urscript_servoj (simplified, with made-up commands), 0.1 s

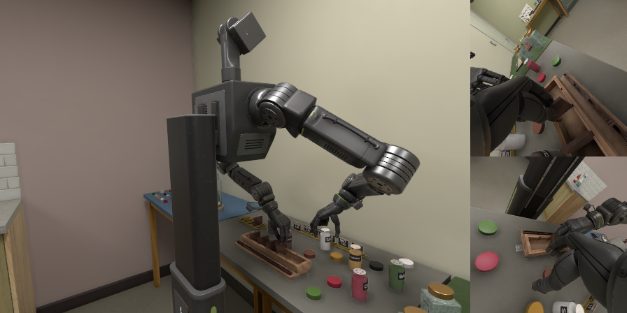R joints 38 51 -73 101 92 -71 -94, 325 -169 952, 0 0 -100, -68 73 0, 58, tips 13 4 105, 20 74 106, 5 75 105, -8 34 56, -18 33 50. L joints 36 32 -101 112 20 -39 7, 236 -29 905, 11 -2 -99, 1 100 -2, 0, tips 13 -34 104, 18 -46 105, 6 -46 105, -8 -33 51, -15 -28 52. Torso joints 938. Base. Camera -426 -726 1341, 55 83 -11, 83 -56 -3
right: servoj([0.6575, 0.8843, -1.2698, 1.7669, 1.6085, -1.2382, -1.6433])
right: rq_move(71)
right: set_thumb([0.013, 0.004, 0.105])
right: set_index([0.020, 0.074, 0.106])
right: set_middle([0.005, 0.075, 0.105])
right: set_ring([-0.008, 0.034, 0.056])
right: set_little([-0.018, 0.033, 0.050])
left: servoj([0.6335, 0.5617, -1.7691, 1.9623, 0.3490, -0.6762, 0.1152])
left: rq_move(255)
left: set_thumb([0.013, -0.034, 0.104])
left: set_index([0.018, -0.046, 0.105])
left: set_middle([0.006, -0.046, 0.105])
left: set_ring([-0.008, -0.033, 0.051])
left: set_little([-0.015, -0.028, 0.052])
set_torso([0.938])
set_base([0.000, 0.000, 0.0000])

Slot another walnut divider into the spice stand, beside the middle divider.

right: set_index([0.020, 0.074, 0.105])
right: set_little([-0.017, 0.033, 0.050])
left: servoj([0.6203, 0.5592, -1.7700, 1.9477, 0.3367, -0.6660, 0.1149])
left: set_thumb([0.018, -0.066, 0.084])
left: set_index([0.016, -0.029, 0.096])
left: set_middle([0.004, -0.030, 0.096])
left: set_ring([-0.008, -0.034, 0.051])
left: set_little([-0.014, -0.028, 0.052])
set_base([0.000, 0.000, 0.0002])
